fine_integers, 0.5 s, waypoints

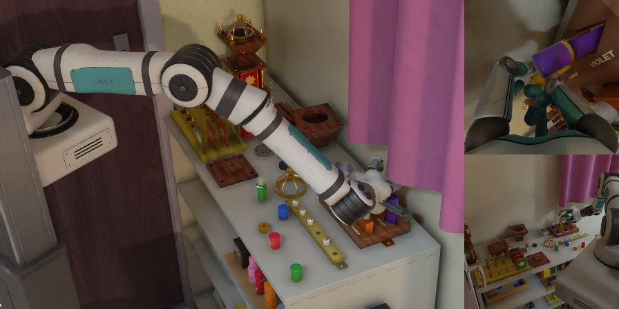R 572 -511 85, 83 32 -46, -47 84 -27, 31, tips 0 -27 147, -21 7 87, -9 -14 112, -16 22 147, -39 -13 146. Base. Camera -594 -1286 1115, 57 61 -55, 69 -72 -8
57227,-51149,8487,-6790,19317,338,3108,0,-2660,14676,-2149,729,8726,-949,-1400,11152,-1590,2195,14692,-3868,-1299,14645,0,0,0

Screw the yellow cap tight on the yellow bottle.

57227,-51137,8490,-6786,19319,333,599,0,-955,14372,-2013,655,9335,-1150,-1644,10477,-293,292,14120,-3862,-1301,14640,5,-1,0
